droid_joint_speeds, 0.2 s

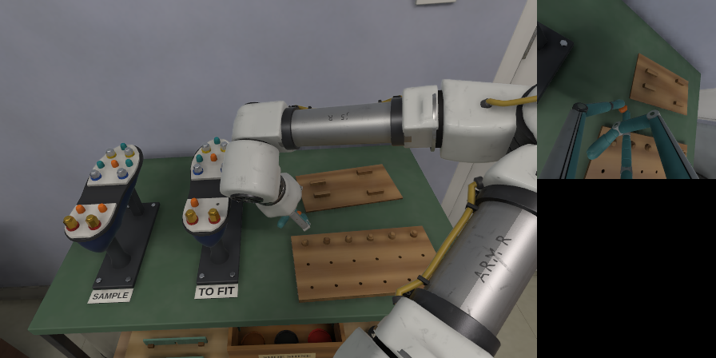R joints 146 48 -117 127 -103 86 -9, 583 -218 41, 49 -28 -82, -14 -96 24, 34, tips 0 -11 200, -38 -22 122, -13 7 201. Torso joints 123. Base. Camera 87 -177 590, 74 3 -67, -2 -100 -6

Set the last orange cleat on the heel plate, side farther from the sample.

[0.03, 0.32, 0.23, -0.22, 0.58, -0.14, -0.20, 0.89, 0.000, 0.000, 0.000, 0.000, 0.000, 0.000, 0.000, 0.000, 0.000, 0.000, 0.000, 0.000, 0.00]
